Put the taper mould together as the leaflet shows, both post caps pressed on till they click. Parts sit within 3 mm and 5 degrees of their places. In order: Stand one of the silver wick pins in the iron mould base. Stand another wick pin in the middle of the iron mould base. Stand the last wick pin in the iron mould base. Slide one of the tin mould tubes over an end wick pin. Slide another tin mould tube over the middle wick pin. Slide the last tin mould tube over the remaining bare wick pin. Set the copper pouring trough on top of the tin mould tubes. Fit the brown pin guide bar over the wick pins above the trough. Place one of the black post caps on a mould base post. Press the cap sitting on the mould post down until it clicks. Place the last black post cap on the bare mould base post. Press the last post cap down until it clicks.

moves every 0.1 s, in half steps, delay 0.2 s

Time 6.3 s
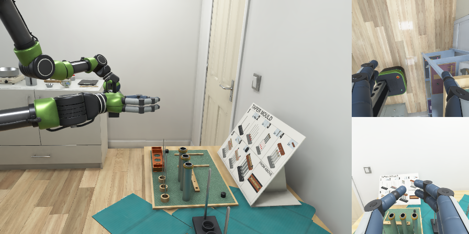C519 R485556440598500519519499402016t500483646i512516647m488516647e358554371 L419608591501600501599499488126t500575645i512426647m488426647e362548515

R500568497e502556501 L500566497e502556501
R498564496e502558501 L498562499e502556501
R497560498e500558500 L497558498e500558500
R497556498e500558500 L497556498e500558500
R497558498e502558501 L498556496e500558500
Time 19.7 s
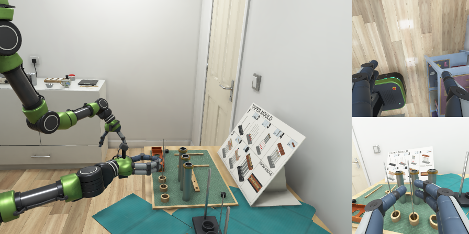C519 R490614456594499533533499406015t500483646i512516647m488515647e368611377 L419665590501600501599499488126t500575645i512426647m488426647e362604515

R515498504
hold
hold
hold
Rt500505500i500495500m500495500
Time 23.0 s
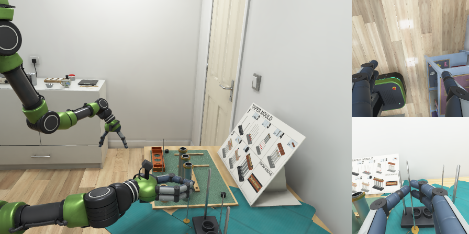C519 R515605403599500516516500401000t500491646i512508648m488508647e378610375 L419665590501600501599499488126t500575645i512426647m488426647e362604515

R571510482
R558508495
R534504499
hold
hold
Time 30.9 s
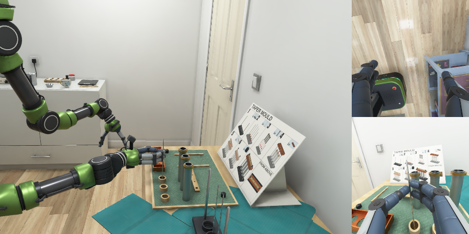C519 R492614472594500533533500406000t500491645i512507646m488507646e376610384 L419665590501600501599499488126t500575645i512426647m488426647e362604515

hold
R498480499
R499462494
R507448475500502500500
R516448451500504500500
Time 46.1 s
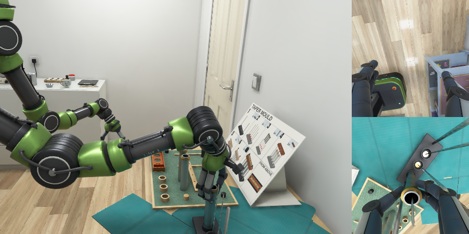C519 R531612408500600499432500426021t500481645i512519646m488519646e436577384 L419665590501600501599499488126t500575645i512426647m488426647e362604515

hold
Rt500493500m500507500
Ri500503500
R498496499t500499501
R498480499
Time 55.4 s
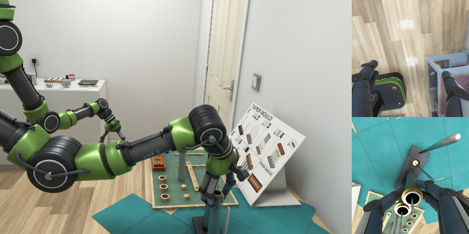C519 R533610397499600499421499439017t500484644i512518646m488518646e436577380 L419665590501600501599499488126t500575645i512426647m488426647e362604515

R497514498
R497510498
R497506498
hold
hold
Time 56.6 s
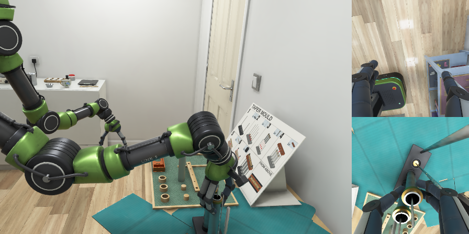C519 R533613397499600499421499439023t500481645i512521646m488521647e436578380 L419665590501600501599499488126t500575645i512426647m488426647e362604515

Rt500491501
hold
Rt500498500
R498488499
R497472498t500499500
R497446498
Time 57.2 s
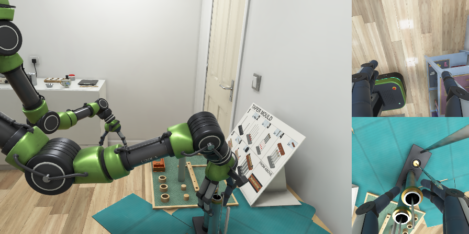C519 R533613397499600499421499439043t500470645i512530646m488530647e436578380 L419665590501600501599499488126t500575645i512426647m488426647e362604515

R497422498
R497398500
R495382509
R488396534500496500500
R477434574500490500500
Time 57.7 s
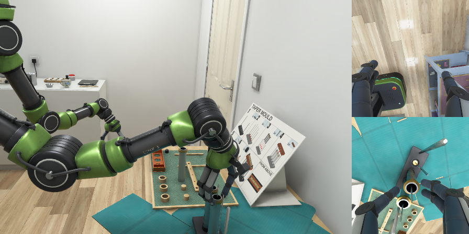C519 R533600397500600499421499439044t500469645i512530646m488530647e439574380 L419665590501600501599499488126t500575645i512426647m488426647e362604515

R467476606500486500500
R462506628500484500500
R460518634500482500500
R460524637500482500500
R460524637500482500500
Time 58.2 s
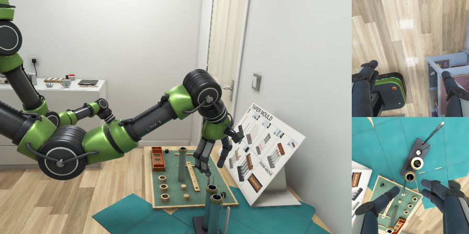C519 R528591414500600499425499434044t500469645i512530646m488530647e438573390 L419665590501600501599499488126t500575645i512426647m488426647e362604515

R459524638501482498500
R459524638501482498500
R459524638501482498500
R459524636500482500500
R460524634503482500500
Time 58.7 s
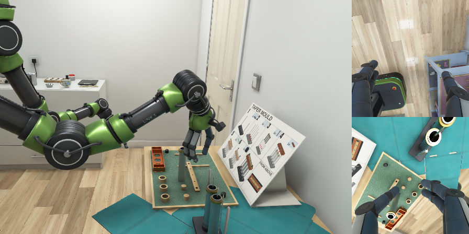C519 R521596442500600499434499425044t500469645i512530646m488530647e434573402 L419665590501600501599499488126t500575645i512426647m488426647e362604515

R462522625503484500500
R466520613503486500500
R472516593501488498500
R478512572501490498500
R483508548
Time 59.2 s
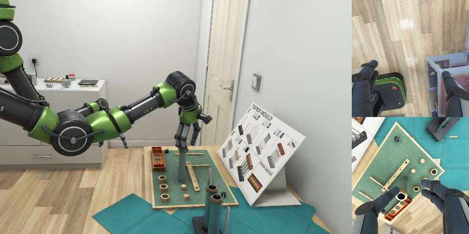C519 R515601467500600499443500418044t500469645i512530646m488530647e432569413 L419665590501600501599499488126t500575645i512426647m488426647e362604515

R490504525
hold
hold
hold
hold
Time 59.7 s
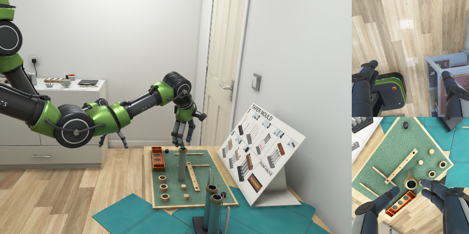C519 R513602476501600500446500416044t500469645i512530646m488530647e431568416 L419665590501600501599499488126t500575645i512426647m488426647e362604515

R497516498
R497534498500498500500
R497552498
R498558496
R498556496
R498548496
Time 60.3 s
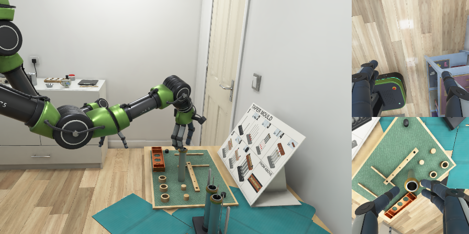C519 R513608476501600499446500416044t500469645i512530646m488530647e430569416 L419665590501600501599499488126t500575645i512426647m488426647e362604515

R498532496
R497516498500500500500
hold
Rt500504500i500496500m500496500
Rt500512500i500488500m500488500
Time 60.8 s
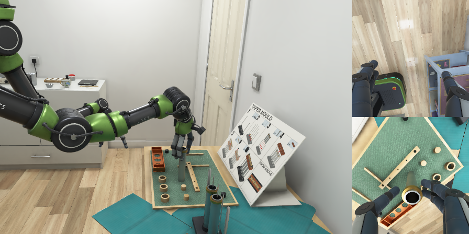C519 R513615475500600499446500416044t500469645i512530646m488530647e430571415 L419665590501600501599499488126t500575645i512426647m488426647e362604515

Rm500488500
Rt500502500i500499500m500499500
Rt500508497i500494498m500494498
Rt500517494i500487496m500487496
Rt500526489i500479493m500479493
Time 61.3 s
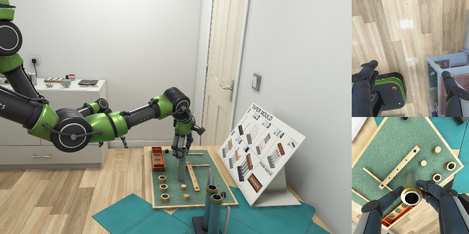C519 R512616476500600499446500416026t500478645i512521646m488521647e430571415 L419665590501600501599499488126t500575645i512426647m488426647e362604515

Rt500499501i500500501m500500501
Rt500508498i500493498m500493498
Rt500516493i500485495m500486495
R500498497t500518491i500485494m500485494
Rt500517492i500484494
Rt500515494i500486495m500486495
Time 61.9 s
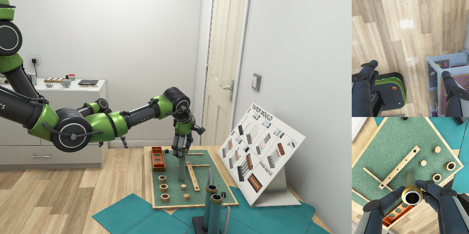C519 R512616476500600499446499416017t500484644i512518646m488517646e430571415 L419665590501600501599499488126t500575645i512426647m488426647e362604515

Rm500487495
Rt500514495
Ri500487496m500487496
hold
R497494498t500514495i500488496m500489496
R497480498t500513495m500489496
R498460496t500512495i500489496m500490496
R499436489t500512496m500490497
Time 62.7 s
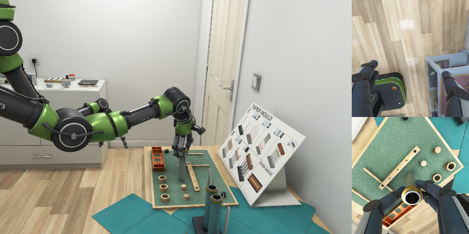C519 R513615475500600499446499416017t500484644i512518646m488517646e430571415 L419665590501600501599499488126t500575645i512426647m488426647e362604515

R499418476500502500500t500511496i500490497m500491497
R497410446500506500500
R496410418500508500500
R497414395499510502500t500510496i500491497
R497414382499512502500
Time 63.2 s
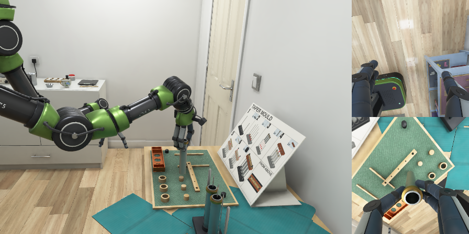C519 R513602471501600499445500417017t500483644i512518646m488517646e431571413 L419665591501600501599499488126t500575645i512426647m488426647e362604515

R496416377500512503500
R497418375499512502500
R498418374499512502500
R500420375499514502500
R507424373499514502500
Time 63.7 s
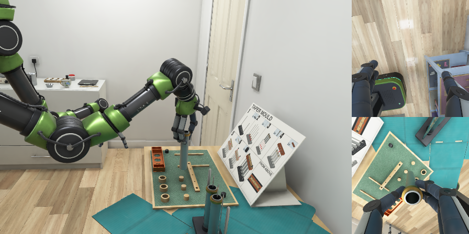C519 R512586449500600500439500421017t500483644i512518646m488517646e433574404 L419665590501600501599499488126t500575645i512426647m488426647e362604515

R517428373499514502500
R529436370499514502500
R539444370499514502500
R549452371499514502500
R558458372499516502500
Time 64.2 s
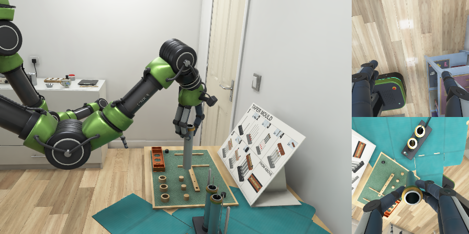C519 R515572424500600499432499427017t500483644i512518646m488517646e439570393 L419665590501600501599499488126t500575645i512426647m488426647e362604515

R564464372499516502500
R567468374499516502500
R567476374500514500500
R563490382500514500500
R547534409
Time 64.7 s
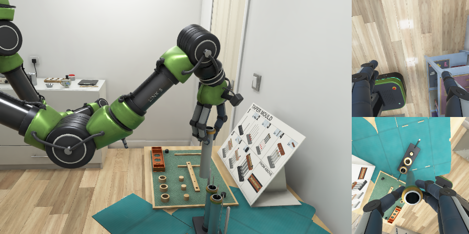C519 R527565400498600499424497435017t500483644i512518646m488517646e447560381 L419665590501600501599499488126t500575645i512426647m488426647e362604515

R526582444498508499500
R511618473
R503636490
R500640497
R498638499
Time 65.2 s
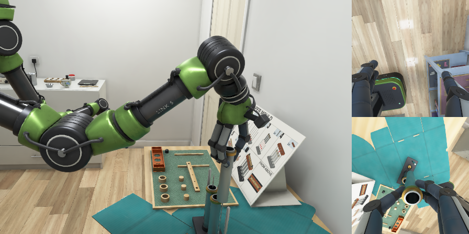C519 R534576386498600498421497439017t500483644i512518646m488517646e446564375 L419665590501600501599499488126t500575645i512426647m488426647e362604515

R496624499
R496608499
R496586499
R498564499
R498538499
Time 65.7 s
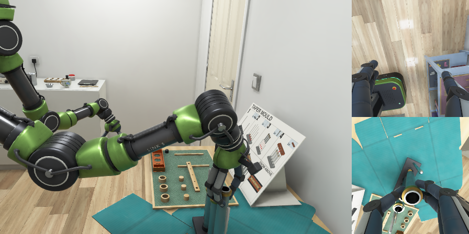C519 R534603386498600498420497439017t500483644i512518646m488517646e439574375 L419665590501600501599499488126t500575645i512426647m488426647e362604515

hold
hold
hold
hold
hold
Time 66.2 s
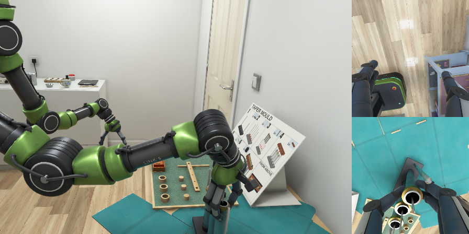C519 R534608386498600498420497439017t500483644i512518646m488517646e438575375 L419665590501600501599499488126t500575645i512426647m488426647e362604515

R497500500
R497506500
R496510502
R496512499500498500500
R496510499
R498510499
R498512499
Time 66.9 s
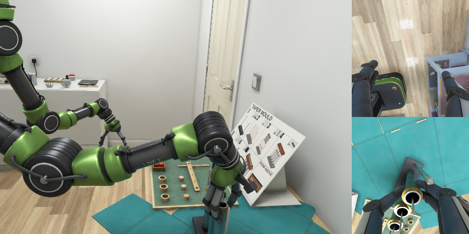C519 R534610386498600498421497439017t500483644i512518646m488517646e438576375 L419665590501600501599499488126t500575645i512426647m488426647e362604515

R498512499
R497510498
hold
hold
hold
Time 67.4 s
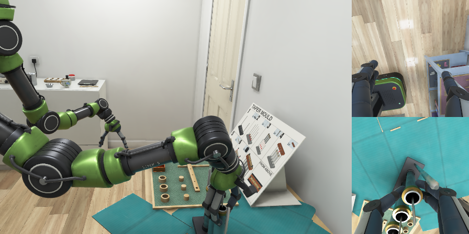C519 R534612386498600498421497439017t500483644i512518646m488517646e437576375 L419665590501600501599499488126t500575645i512426647m488426647e362604515

R498502499t500505498i500494498m500495498
Rt500501500i500499500m500499500
Rt500499500i500501500m500501500
Rt500498500i500503500m500503500
Rt500496500i500504500m500504500
Rt500492500i500507500m500508500
Rt500489501i500509500m500510500
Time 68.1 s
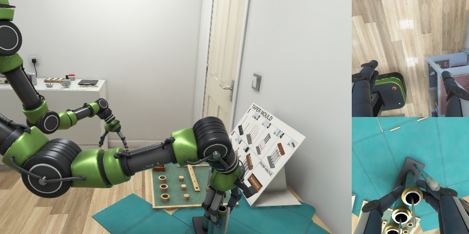C519 R534613386498600498421497439024t500480644i512522646m488521646e437576375 L419665590501600501599499488126t500575645i512426647m488426647e362604515

hold
hold
hold
R498490499t500499500
R498474499t500499500
R498452499
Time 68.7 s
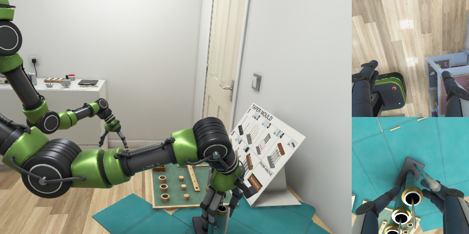C519 R534613386498600498421497439043t500470645i512530646m488530646e437576375 L419665590501600501599499488126t500575645i512426647m488426647e362604515

R497430498
R497408498
R495386496
R479390488494504498500t500493500i500507500m500507500
R447412473482508493500
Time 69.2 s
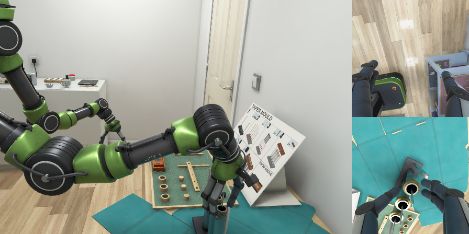C519 R534601386498600498421497439044t500469645i512530646m488530646e440573375 L419665590501600501599499488126t500575645i512426647m488426647e362604515

R413448459469512491500
R390480448463514489500
R380506445459516488500
R381532444459516488500
R384556446460516489500
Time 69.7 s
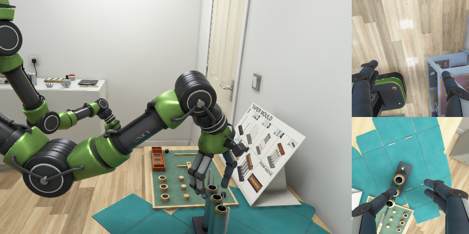C519 R520588379504598480417493445057t500462645i512536646m488536646e432582377 L419665590501600501599499488126t500575645i512426647m488426647e362604515

R393576448463516491500
R402590453465514493500
R410598456468512492500
R419596461471512492500
R429586464473510492500
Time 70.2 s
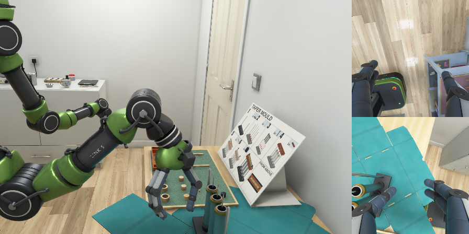C519 R501600370507591459411487456057t500462645i512536646m488537646e409599379 L419665590501600501599499488126t500575645i512426647m488426647e362604515

R441572471478508493500
R453556478482506496500
R467538484487504497500
R480522489
hold
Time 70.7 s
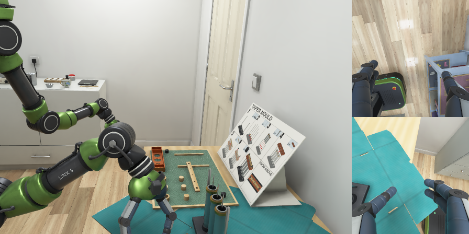C519 R489615364508583444408484463057t500462645i512536646m488537646e392607378 L419665590501600501599499488126t500575645i512426647m488426647e362604515

R495504496
hold
hold
hold
B501503500
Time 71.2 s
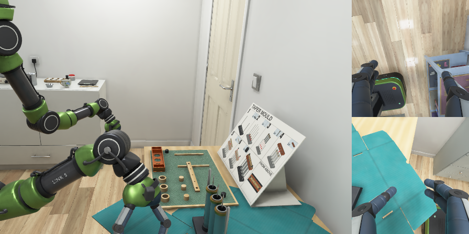C519 R487617363508581442408484464057t500462645i512536646m488537646e390607378 L419665590501600501599499488126t500575645i512426647m488426647e362604515

B502508500
B504515500
B506521500
B508528500
B510534500
B512539500
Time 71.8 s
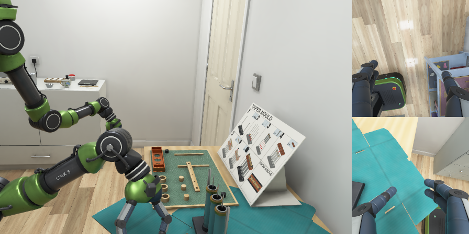C519 R488617372508581442408484464057t500462645i512536646m488537646e391607387 L420665599501600501599499488126t500575645i512426647m488426647e363604525

B513544501
B514549501
B515553500
B517557500
B518561500
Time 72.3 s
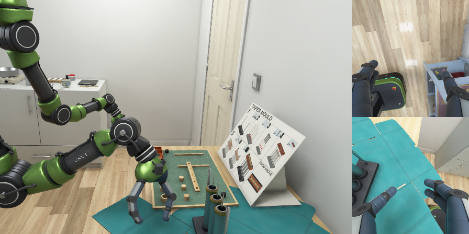C519 R491617395508581442408484464057t500462645i512536646m488537646e394607413 L422665622501600501599499488126t500575645i512426647m488426647e366604550

B519563500
B519565500
B520568501
B520569501
B520569500
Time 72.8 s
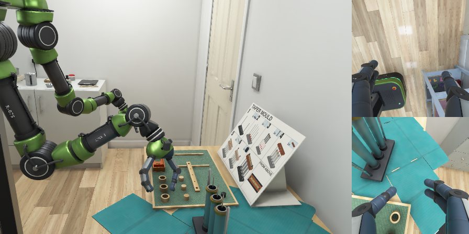C519 R495617430508581442408484464057t500462645i512536646m488537646e398607449 L427665657501600501599499488126t500575645i512426647m488426647e370604586

B520569500
B520568501
B520567501
B519565500
B518562500
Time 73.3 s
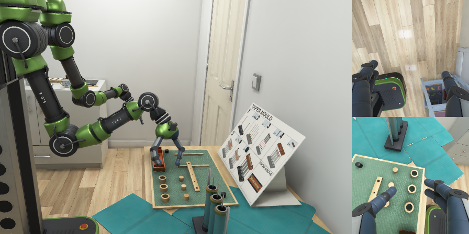C519 R500617469508581442408484464057t500462645i512536646m488537646e403607488 L430665696501600501599499489126t500575645i512426647m488426647e374604625

B517559500
B516556500
L500496497 B515552500
B514547501
B513542501
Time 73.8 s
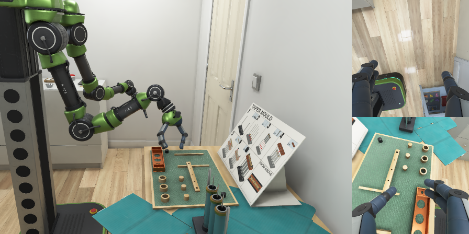C519 R503617503508581442408484464057t500462645i512536646m488537646e406607520 L434665730501600501599499489126t500575645i512426647m488426647e378604657

B511537500
B509531500
B507525500
B506518500
B504512500
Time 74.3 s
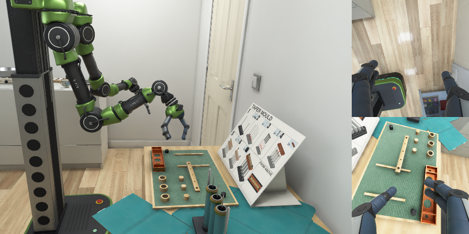C519 R506617524508581442408484464057t500462645i512536646m488537646e409607540 L437665751501600500599499489126t500575645i512426647m488426647e380604677

B502506500
hold
hold
hold
hold
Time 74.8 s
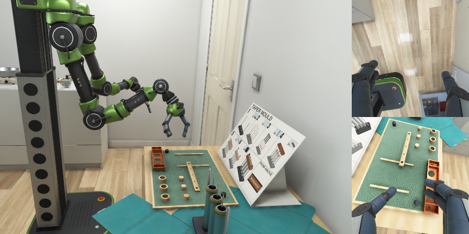C519 R507617529508581442408484464057t500462645i512536646m488537646e409607543 L437665756501600501599499489126t500575645i512426647m488426647e380604680

hold
R488506493496502499500
R476514486492504497500
R459524478487506494500
R447532470482508493500
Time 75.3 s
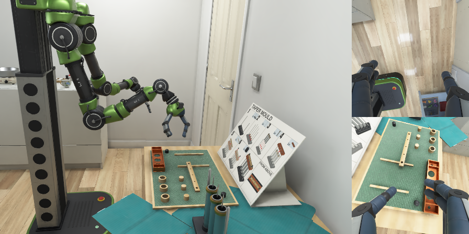C519 R506618528508581441408484465057t500462645i512536646m488537646e407608543 L437665756501600501599499489126t500575645i512426647m488426647e380604680

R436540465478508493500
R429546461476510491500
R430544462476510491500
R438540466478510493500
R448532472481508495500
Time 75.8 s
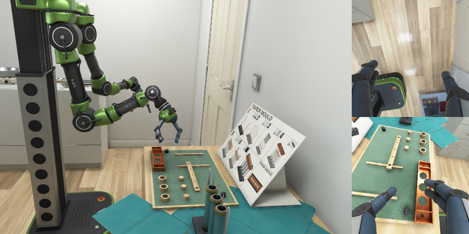C519 R495625523508572431405484472057t500462645i512536646m488537646e392611541 L437665756501600501599499489126t500575645i512426647m488426647e380604680

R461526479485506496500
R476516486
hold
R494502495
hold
